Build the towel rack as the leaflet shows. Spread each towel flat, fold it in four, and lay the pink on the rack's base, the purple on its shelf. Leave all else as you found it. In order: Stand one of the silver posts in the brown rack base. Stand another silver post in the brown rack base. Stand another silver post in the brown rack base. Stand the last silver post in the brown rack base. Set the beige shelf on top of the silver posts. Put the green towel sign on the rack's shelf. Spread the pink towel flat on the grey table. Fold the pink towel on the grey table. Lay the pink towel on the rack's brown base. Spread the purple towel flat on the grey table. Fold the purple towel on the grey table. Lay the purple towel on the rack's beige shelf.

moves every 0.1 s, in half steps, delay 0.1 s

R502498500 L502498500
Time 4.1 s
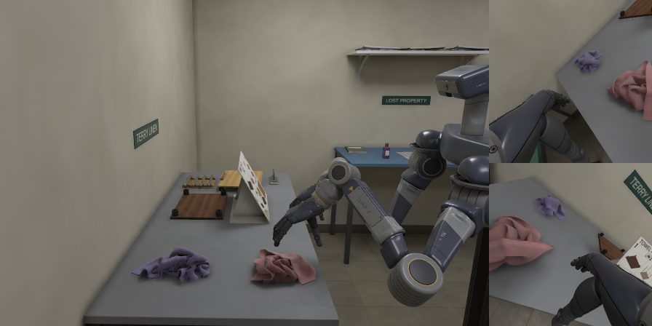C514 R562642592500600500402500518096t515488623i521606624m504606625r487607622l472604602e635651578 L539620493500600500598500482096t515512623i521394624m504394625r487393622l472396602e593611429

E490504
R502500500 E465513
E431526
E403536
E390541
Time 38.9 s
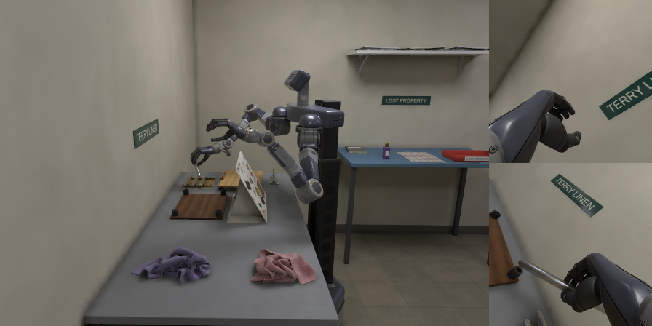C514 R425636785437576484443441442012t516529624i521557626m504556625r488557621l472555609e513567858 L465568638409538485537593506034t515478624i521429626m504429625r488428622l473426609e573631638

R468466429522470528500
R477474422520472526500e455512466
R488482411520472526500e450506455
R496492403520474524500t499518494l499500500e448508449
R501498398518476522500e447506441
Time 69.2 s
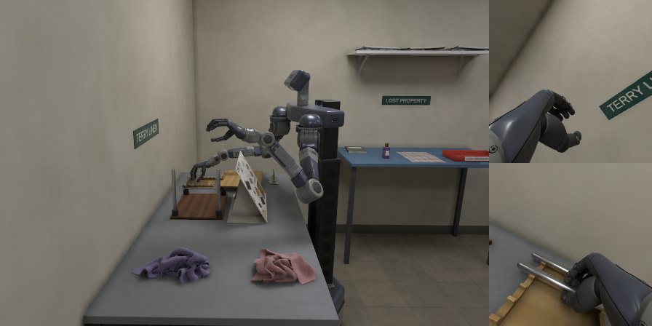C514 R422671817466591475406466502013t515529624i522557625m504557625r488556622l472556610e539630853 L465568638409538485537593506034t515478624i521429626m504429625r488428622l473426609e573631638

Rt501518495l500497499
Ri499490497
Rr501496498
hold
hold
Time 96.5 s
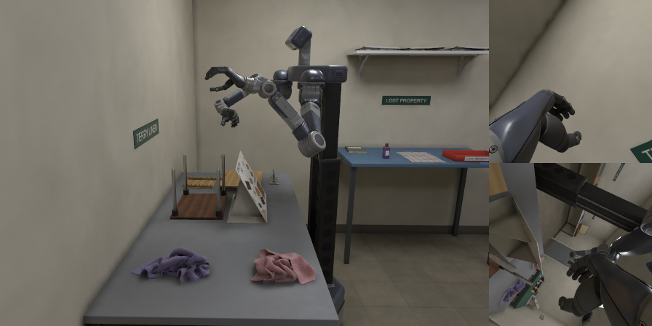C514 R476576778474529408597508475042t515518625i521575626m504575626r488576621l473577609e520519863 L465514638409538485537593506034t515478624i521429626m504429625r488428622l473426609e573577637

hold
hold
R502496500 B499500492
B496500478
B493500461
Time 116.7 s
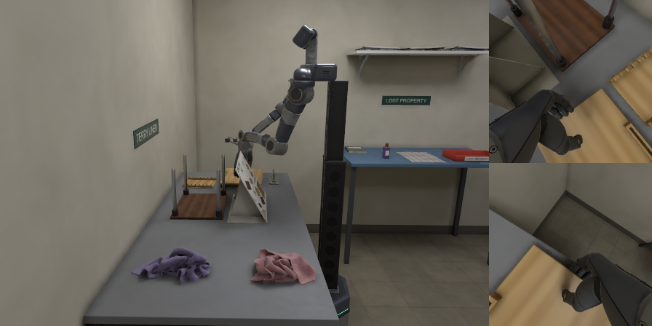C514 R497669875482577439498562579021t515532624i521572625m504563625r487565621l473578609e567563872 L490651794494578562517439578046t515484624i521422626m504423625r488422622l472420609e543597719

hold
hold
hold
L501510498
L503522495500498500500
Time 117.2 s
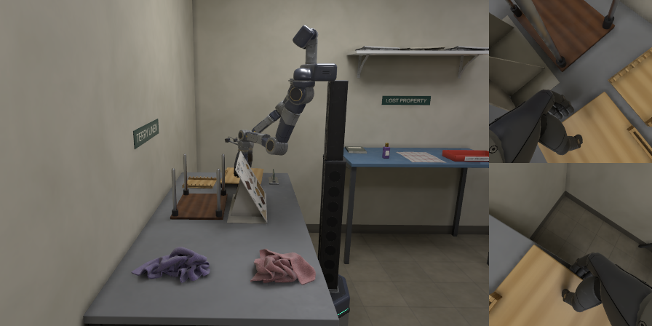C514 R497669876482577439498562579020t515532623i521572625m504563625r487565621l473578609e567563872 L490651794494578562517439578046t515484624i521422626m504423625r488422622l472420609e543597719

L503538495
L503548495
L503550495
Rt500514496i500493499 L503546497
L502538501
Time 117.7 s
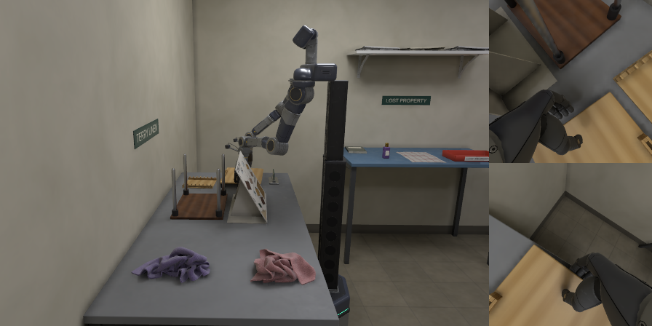C514 R497669876482577439498562579020t516532623i521573625m504563625r487565621l473578609e567563872 L490663793493578562517439578046t515484624i521422626m504423625r488422622l472420609e543597720

L502530506
L504518513
L505506517
L504500520
L502498522
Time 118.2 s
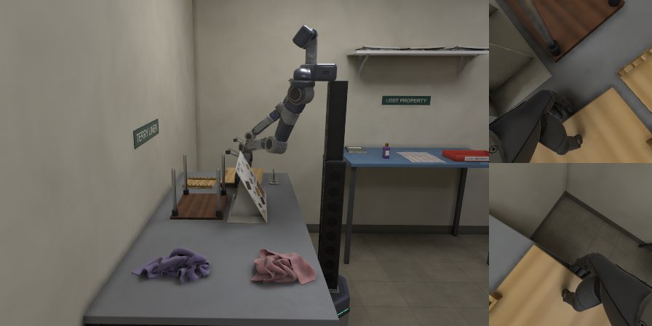C514 R497669876482577439498562579020t515532624i521573625m504563625r487565621l473578609e567563872 L490669797493578562517439578046t515484624i521422626m504423625r488422622l472420609e541595724

L503498516
L503498510
L503500503
hold
Li500501500
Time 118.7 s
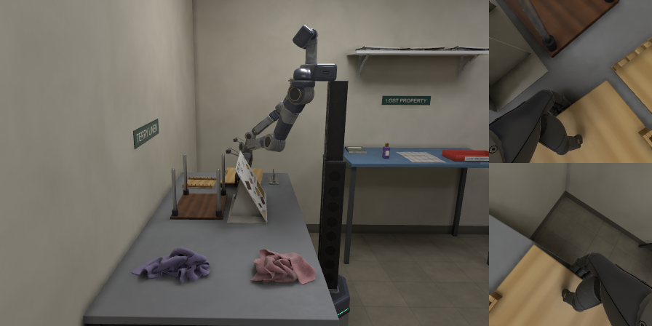C514 R497669876482577439498562579020t515533624i521573625m504563625r487565621l473578609e567563872 L491669801493578562517439578047t515484624i521422626m504423625r488422622l472420609e540594727

hold
Rt500515495i500492499m500494498r501497499 Lt500494500m500504500r500504500l500504500
Rt500517494i500491498m500493497 Lt500494500m500505500r500505500l500505500
Lt500495500m500505500r500505500l500505500
Lt500496500m500505500r500505500l500499500
Lt500496500m500505500r500505500l500499500
Lt500496500m500505500r500505500
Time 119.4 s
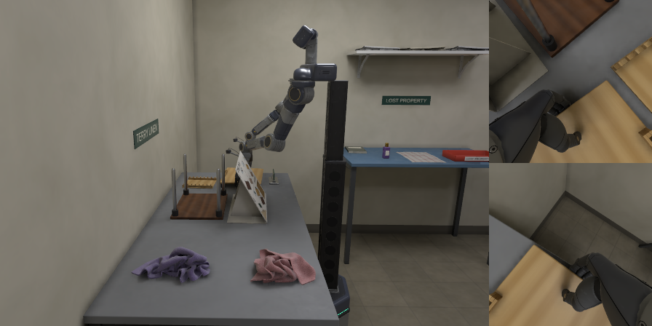C514 R497669876482577439498562579020t515533624i521572625m504563625r488565621l473578609e567563872 L491669801493578562517439578037t515478625i521422626m504429625r488428622l472424609e540594727

Lt500496500m500505500r500505500
Lt500496500m500505500r500505500
Lt500495500m500501500r500500499
Lt500495500r500499500
Lt500497499i500503499m500502499r500501500l500501500
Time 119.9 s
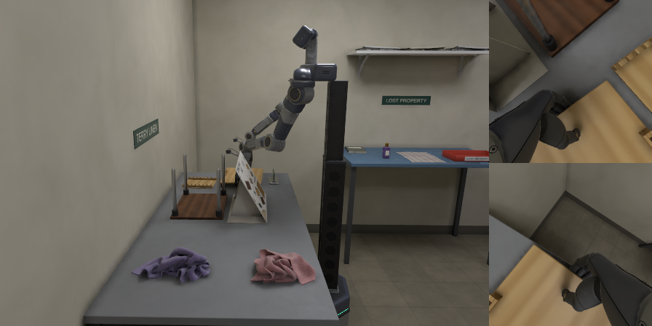C514 R497669876482577439498562579020t515533624i521572625m504563625r488565621l473578609e567563872 L491669801493578562517439578028t515471625i521422626m504434626r487433621l472423609e540594727

Lt501490497i500507499m500506498r500502500
Lt501483494i500511498m500508497r500504499l500502500
Lt501481494i500510499r500505499
Lt501482494i500510499m500507498l500502500
Ll501503500
Lr501504499
hold
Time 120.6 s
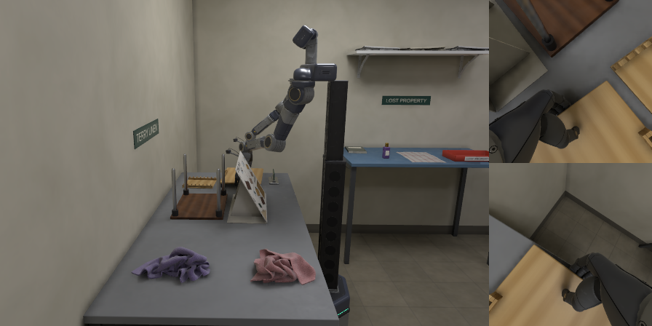C514 R497669877482577439498562579020t515533623i521573625m504563625r488565621l473578609e567563872 L491669801493577563517438577022t516468624i521426625m504436625r487435622l472424609e541594726

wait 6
L502496499
R501492496 L501492498
R501484496 L501484498
R499472496t499516495r500497499 L499472498
R495460497 L498460499
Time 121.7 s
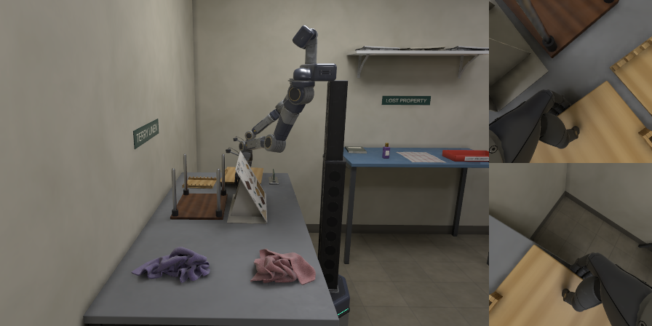C514 R497666877482577439498562579020t515533623i521573625m504564625r488565621l473578609e568560873 L490667800493577563517438577022t516468624i521426625m504436625r488435621l473425609e541595725

R484450494 L486448496
R470440492 L473440493
R453432489 L458432492496498501500
R442428488504498501500 L447426491
R438424487 L443424490498498499500e455472516
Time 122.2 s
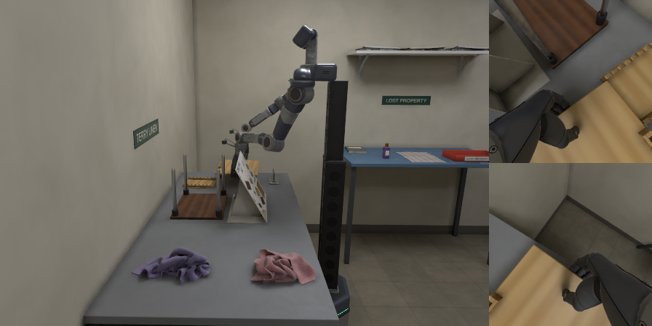C514 R487650875482577439497562579020t515533624i521573625m504564625r488566621l473578609e563551876 L481651799492577563516438577021t516468624i521427625m504437625r488435621l473425609e537593725

R438424487504498499500 L443422490e453468516
R439424483 L442422488496498501500e453466518
R438422481504498501500 L443422486
R436422475 L444422479
R436422467504498501500 L442420474496498499500
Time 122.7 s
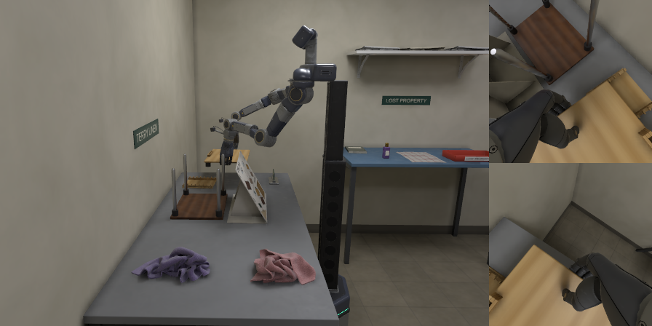C514 R471632872483577438497562578020t515533623i521573625m504564625r488566621l473578609e554543875 L466633796492577564515438577021t516467624i521427625m504436625r488435621l473425609e528587727

R435422463 L442422467
R435422459504498501500 L442422465496498501500
R435422457504496501500 L441420463
R435422459 L441420463
R437422456 L443422463496498499500
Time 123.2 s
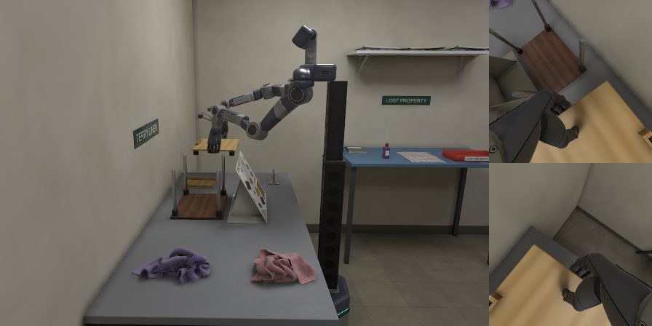C514 R453612863484577438495562578020t515533623i521573625m504564625r488566621l473578609e541534869 L449612787490577563514438577021t516467624i521426625m504436625r488435621l473425609e518578727

R440426453504498501500 L448426459t500484495m501507498l499502500
R452442439 L459440448
R469458424 L473458431496498501500
R484476407504498501500 L489476414
R496490395 L500490402e497518447
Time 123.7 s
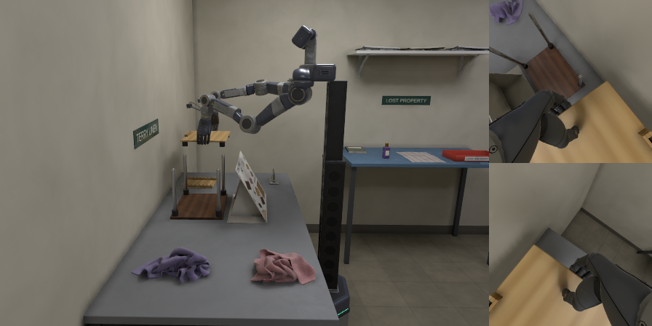C514 R440598846485577438494562578020t515534623i521573625m504564625r488566621l473578609e528527858 L437598769490577563512438578021t516467624i521427625m504437625r488435621l472425609e509571721

R500498389 L504496396
R502500387 L506500394
R502502389 L506502394
R502502389 L504500396498498499500l501503500
R500502389506498500500 L504500396
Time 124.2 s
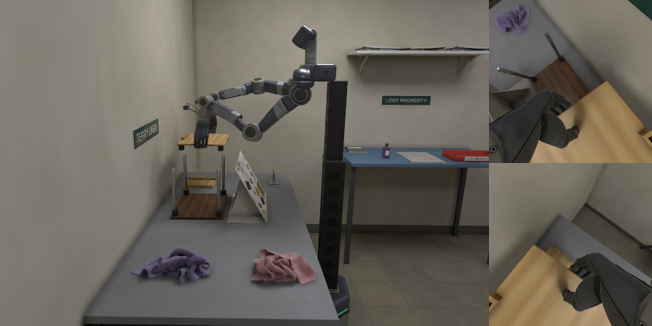C514 R439599817485577438494562578020t515534623i521573625m504564625r488566621l473578609e523525851 L437598740489577563512438577020t516467624i521427625m504437626r488435621l472425609e512578706

R502502389 L504500396
R502502389504498501500 L506500396
R503500391 L506498396e506500450
R503502391 L507500398
R503502391 L505500398
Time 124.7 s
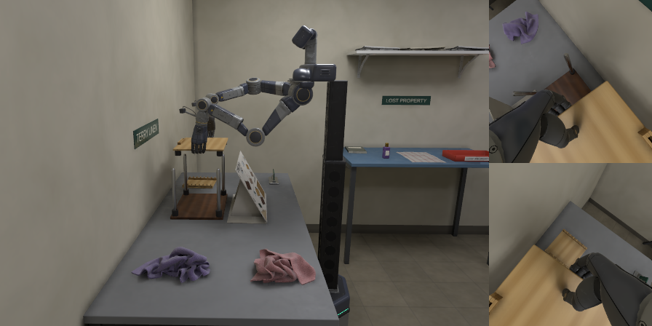C514 R439600790486577437493562578020t515534623i521573625m504564625r488566621l473578609e516525841 L438599714489576564511437577020t516467624i521427625m504437625r488435621l472425609e515581695

R504502394 L504500401
R504502401 L503500407
R503502411 L505500419496498499500
R504502422 L504498430
R503502434t500514495i500489498m500491496 L503498441
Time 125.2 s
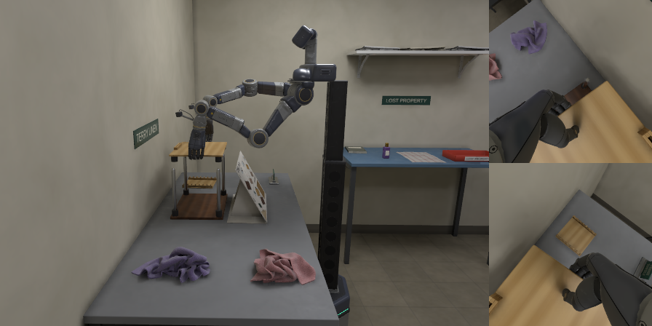C514 R438601764486577437493562578020t515534623i521573625m504564625r488566621l473578609e510527823 L438600688489576564510437577020t516466624i521427625m504437626r488435621l472425609e517580685

R504502444 L502498451
R504502459 L502498466
R504500472 L504498478t499486495m500507497r500504499
R504498486 L504496493
hold
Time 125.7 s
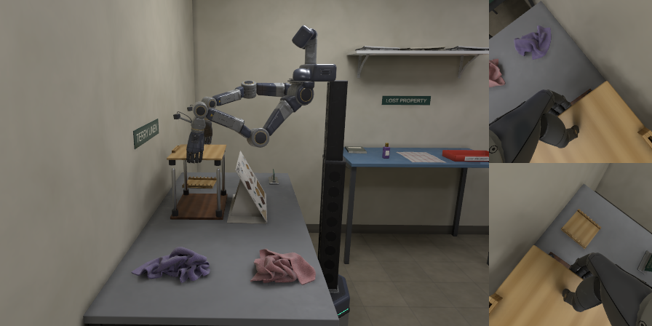C514 R438602752486577437493562578020t514533623i521573625m503564625r488566621l473578609e508529811 L438601676488576563510437577020t516466624i521427625m504437625r488435621l472425609e517578679

R506496500
hold
hold
R504500499 L504498505
R504502499 L502502506
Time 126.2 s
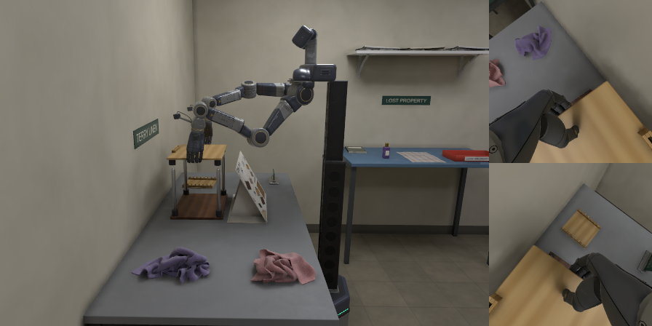C514 R438602753486577437493562578020t514533623i521573625m503564625r488566621l473578609e508529811 L438601676488576563510438577020t516467624i521427625m504437625r487435621l472425609e517578679

R506506500 L502506508
R507508504506500500500 L503508510496502499500
R507510504 L505510511
R507510502 L505510509
R505510503 L504508507
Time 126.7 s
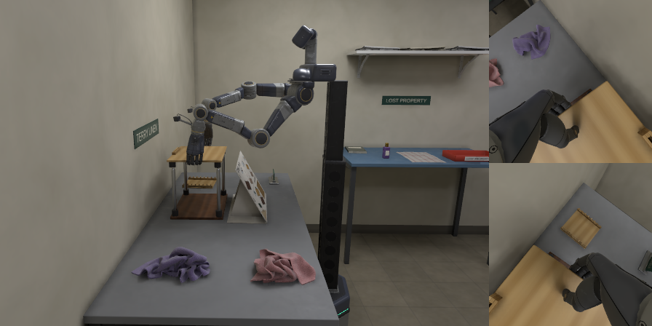C514 R439605753486577438493562578020t515533623i521573625m503564625r488566621l473578609e508530811 L438604677489577563511438577020t515467624i521427625m504437625r487435621l472425609e518579680

R504508501 L504508505
R504510501 L504510505
R504512501 L504510505
R504514501 L504512505e501500496
R504514501 L504514505
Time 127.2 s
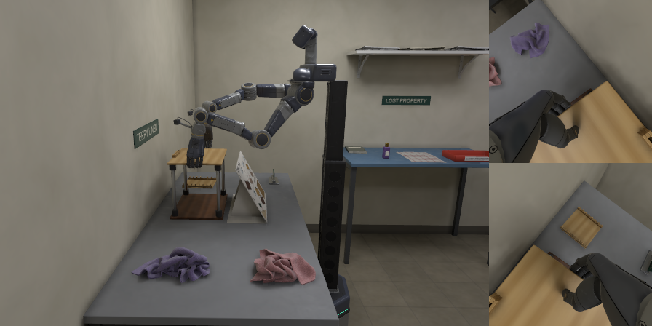C514 R439609753486577438494562578020t515533623i521573625m503564625r488566621l473578609e508533811 L438608677489577563511438577020t515467624i521427625m504437625r487435621l472425609e519580680

R504516501 L504514505
R504514501 L504514505
R504512501 L504510505
R504508501 L504506505
R506506500 L504504505
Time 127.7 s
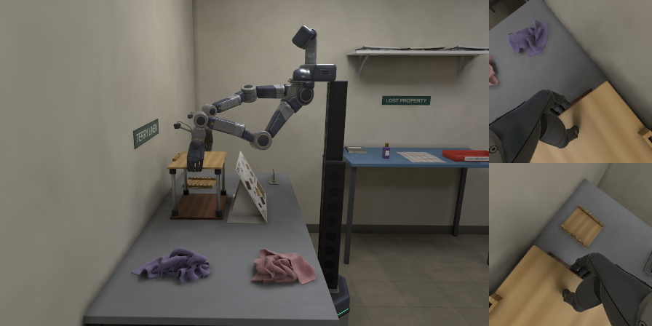C514 R439613753486577438493562578020t514533623i521573625m503564625r488566621l473578609e508535810 L438612677489576563511437577020t516467624i521427625m504437625r487435621l472425609e520581680

R504508501
L502500506
Rt503519494i499492499m501494499r500499500
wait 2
Rt502518494m500494497 Lt499489497i500506499m500505498r500503499l501501500
Rt502510497i500495499m500499498r500502500 Lt500496499i500502500m500502499r500501500l500501500
Rt501495500i500501500m500508499r500507501l500501500 Lt500501500i500499500m500499500r500499500l500499500
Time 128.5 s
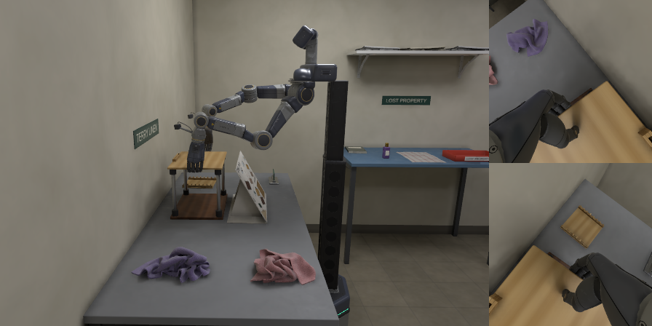C514 R439613753486577438493562578020t515532623i521572625m504563625r488565621l473578609e508535809 L438613677489576564511437577020t516467624i521427625m504437625r487435621l472425609e520582680

Rt500485501i500505500m500511500r500507500l500502500 Lt500502500i500498500m500498500r500498500l500498500
Rt500483501i500505500m500513500r500510500 Lt500504500i500497500m500497500r500497500l500496500
Rt500485501 Lt500505500i500496500m500496500r500496500l500496500
Rt500493500m500504500 L504498501t500515501i500491500m500488500r500489500l501494500
Rt500499500 L504498501500500500500t500514501i500495500l500495500
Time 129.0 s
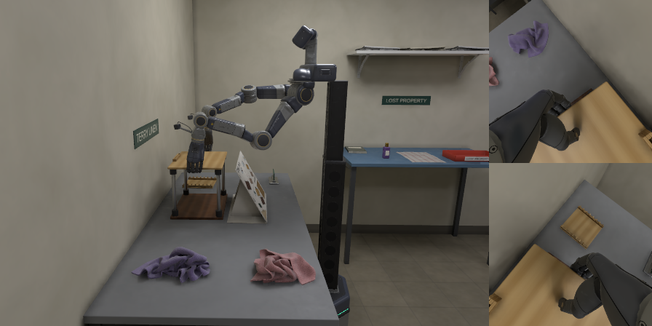C514 R439614753486578439493560579048t515514624i521578625m504578625r488577621l473580609e508535808 L438613677489577562511439578031t516472624i521422625m504432625r487431622l472421609e520582680

Rt500502500 Lt500509500i500499500l500499500
Li500504500l500502500
Li500505500
R503498503 L502498501
hold
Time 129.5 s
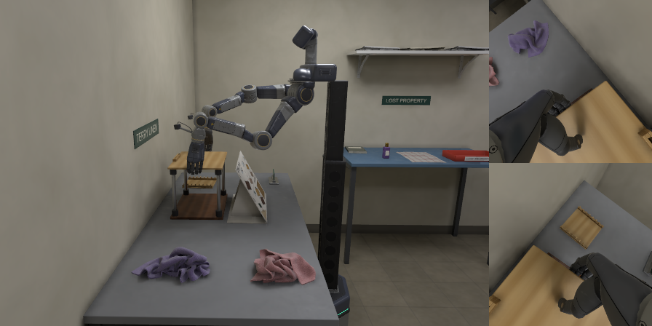C514 R439614753486579440493560580047t515516624i521578625m504578625r488578621l473580609e508535808 L438613677489577563511438578046t516484624i521422625m504423625r487422622l473419609e520582680

R504498505 L504498499
hold
R504498507 L503498497
R505498511 L502498493
R504498520 L502496485
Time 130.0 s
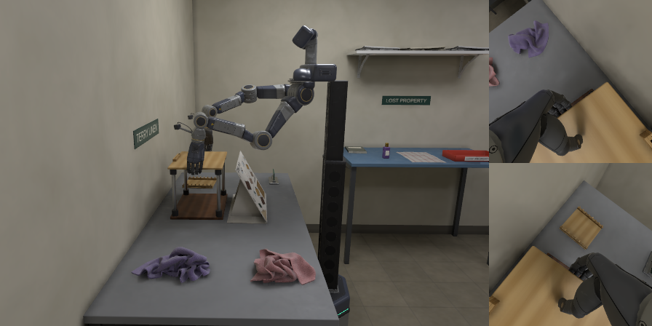C514 R439614755486578440493560580047t515516624i521578625m504578625r488578621l473580609e508535809 L438613676489577563511438578046t516484624i521423625m504423625r487422622l473419609e520581680

R504496528 L501496477
R504492534 L503492468
R505488538 L502486466
R505472532 L503470474
R503452524 L503454482
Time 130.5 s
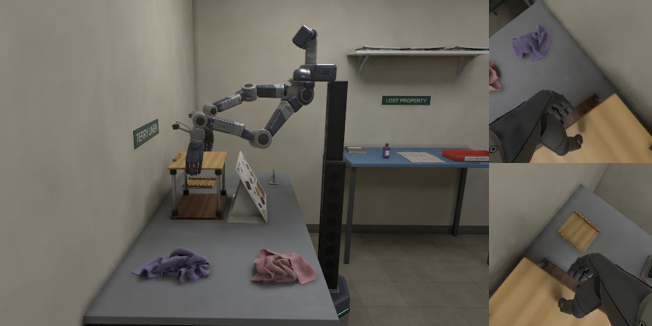C514 R439611763486578440493560580047t515516624i521578625m504578625r488578621l473580609e509532818 L437610667489577563511438578046t516484624i521423625m504423625r487422622l473419609e519578676

R502438514 L503440491
R504436507 L503434495
R505448503 L501446498
R503466503 L502464499
R503484503 L503482503
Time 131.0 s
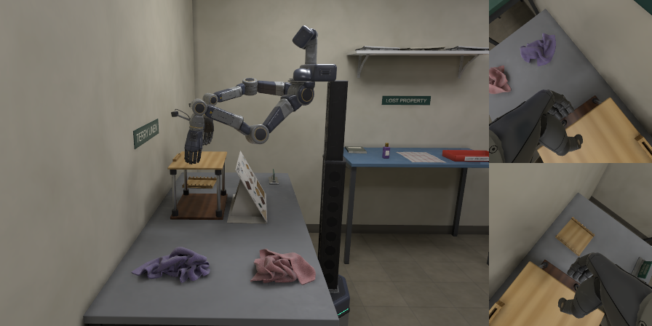C514 R439597765486579440493560580047t515516624i521578625m504578625r488578621l473580609e509524821 L437596665489577562511438578046t516484624i521423625m504423625r487422622l473419609e515573674

R503494503 L503494503
hold
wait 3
L504498505
R506498505
L504498505
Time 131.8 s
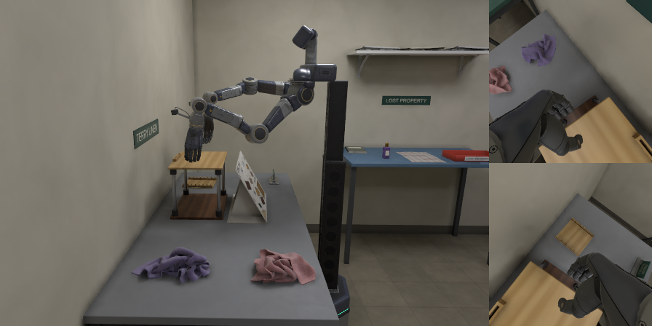C514 R439596765486578440493560580047t515516624i521578625m504578625r488578621l473580609e509524821 L438595666489577563511438578046t516484624i521423625m504423625r487422622l473419609e515573674

R503498503
hold
hold
B499499497
B496495486
B492490470
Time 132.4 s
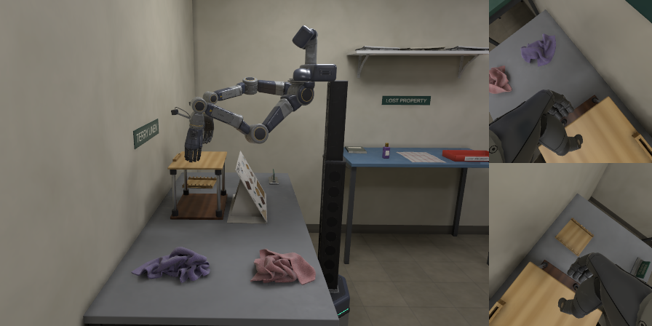C514 R439596765486579440493560580047t515516624i521578625m504578625r488578621l473580609e510524822 L437595666489577563511438578046t516484624i521423625m504423625r487422622l473419609e515573675

B487485455
B484481444
B482478436
B480477433
B480478434
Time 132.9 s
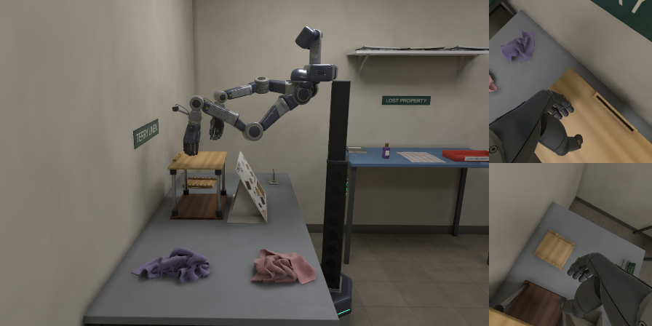C514 R453596801475578443508560579047t515516624i521578625m504578625r488578621l473580609e533524844 L433595704501577563525438575046t516484624i521423625m504422625r487422622l473419609e511573698

B483480440
B486483449
B489487462
R498502497 B493492477
hold
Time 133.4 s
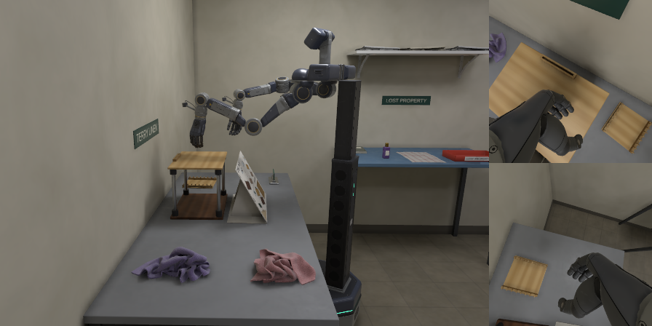C514 R479596841463578450525560576047t515516624i521578625m504578625r488578621l473580609e566524864 L439595750515578561541439568046t516484624i521423625m504423625r487422622l473419609e512573727

hold
hold
hold
hold
hold
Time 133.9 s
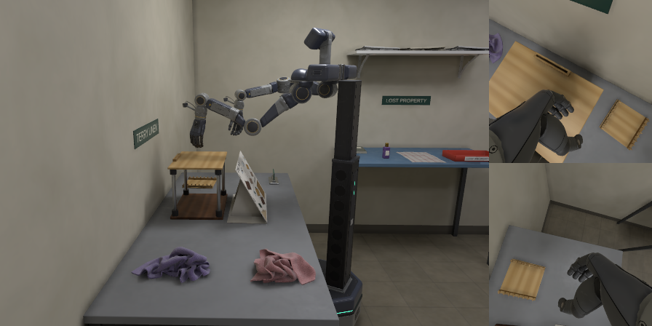C514 R479596840463579450526560576047t515516624i521578625m504578625r488578621l473580609e566524864 L437596750515577562541438567046t516484624i521423625m504422625r487422622l473419609e512573727

hold
hold
hold
hold
L513500515497506503500t499496500i500505500m500505500r500505500l500505500
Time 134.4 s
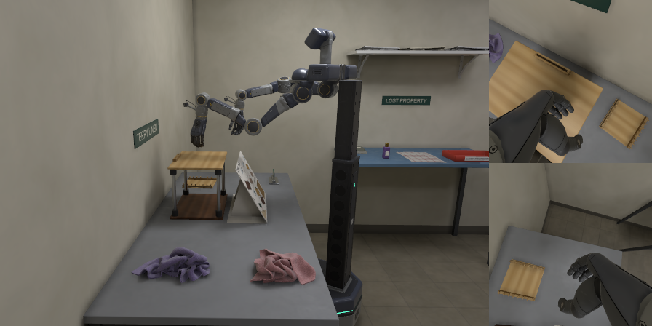C514 R479596841463578450526560576047t515516624i521578625m504578625r488578621l473580609e566524864 L438595751515577562541438567046t516484624i521423625m504422625r487422622l473419609e513573727

L527500532495512507500
L542500556491520511500t500496500i500505500m500505500r500505500l500505500
L555502574488528513500t500497500i500504500m500504500r500504500l500504500
L564504588486534514500t500497500
L566506591486536517500t500501500i500501500m500501500
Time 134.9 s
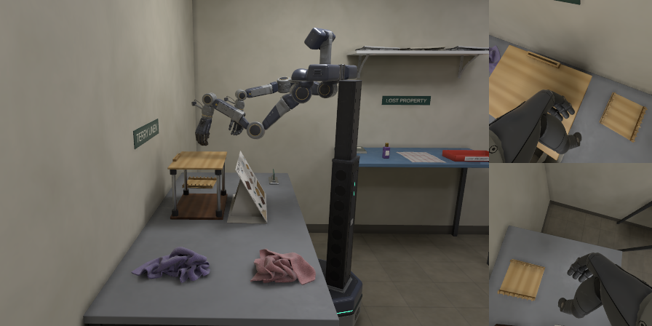C514 R479596841463578450526560576047t515516624i521578625m504578625r488578621l473580609e566524864 L446596762518582554555446564036t515479624i521429625m504429625r487428622l472426609e517579731

L566506591486536517500t500495499i500503499m500502499
L566506591486536514500t500498500i500500501m501500500e522518520
L570510585486534514500t500495500i500502500m500501500e520516517
L573518580486530514500t501489498i500506499m500503499e525520518
L578528567489526512500t500501501i500499500m500499500e533526514
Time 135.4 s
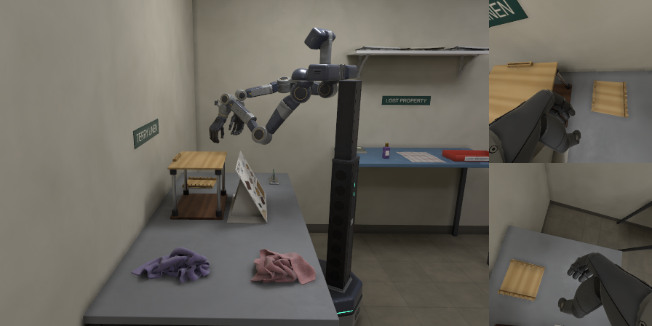C514 R479596841463578450526560576047t515516624i521578625m504578625r488578621l473580609e566524864 L464599786519592535581465546030t515475624i521431626m504431625r487430622l472427609e525586737

L583538558492522509500e541530508
L587546550492520509500m500498501e547530502
L588550546492518509500
L589552543494518508500t500501500
L587552544494518508500
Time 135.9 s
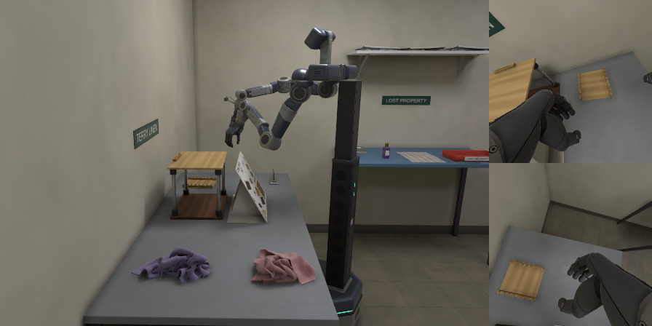C514 R479596841463578450526560576047t515516624i521578625m504578625r488578621l473580609e566524864 L489612803515597521593479529031t515476625i521430626m504430626r487430622l472427609e540596739

L587550544494518508500
L587550544494518508500
L589552543494516508500
L589552543492516506500
L587550544491518508500e506502513
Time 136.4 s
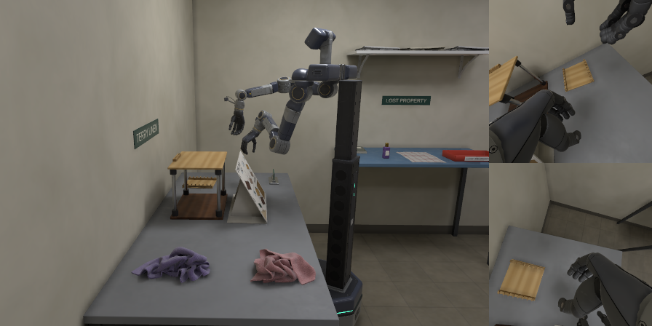C514 R479596841463578450526560576047t515516624i521578625m504578625r488578621l473580609e566524864 L511625814511599513598487515031t515476625i521430626m504430626r487430622l472427609e549600739

L589552543492518509500e501498520
L586552543494518508500
L586550543494518508500
L585548541494516508500
L579544538494516505500
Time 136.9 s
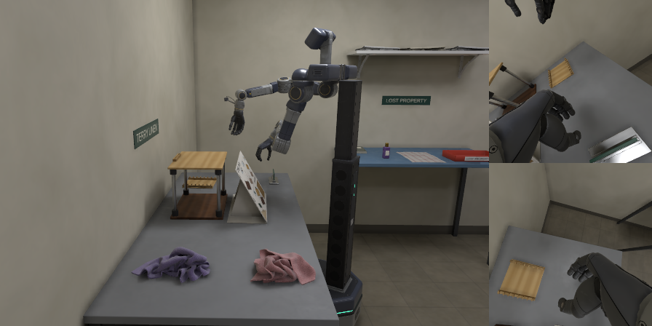C514 R479596841463578450526560576047t515516624i521578625m504578625r488578621l473580609e566524864 L537641827503600503600497497031t515476625i521430626m504430626r487430622l472427609e551599748

L560532528495512504500
L538520517497508503500
L518510506
hold
hold
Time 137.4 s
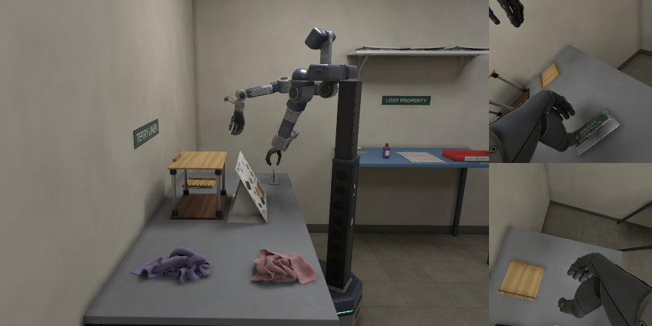C514 R480596841463578450526560576047t515516624i521578625m504578625r488578621l473580609e566524864 L549648833500600500599500489031t515476625i521430626m504430626r487430622l472427609e552597754

hold
hold
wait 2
L499500498
hold
hold
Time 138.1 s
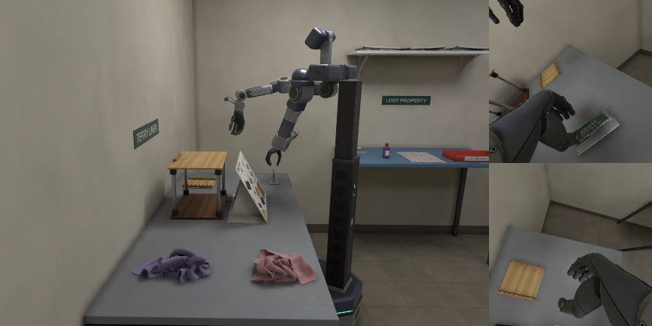C514 R480596841463578450526560576047t515516624i521578625m504578625r488578621l473580609e566524864 L548648833500600500599500489031t515476625i521430626m504430626r487430622l472427609e552597754

hold
L502506499t500498500i500502500m500502500r500501500l500502500
L502516499
L502528499501498502500t500499500i500501500m500501500
L502538499
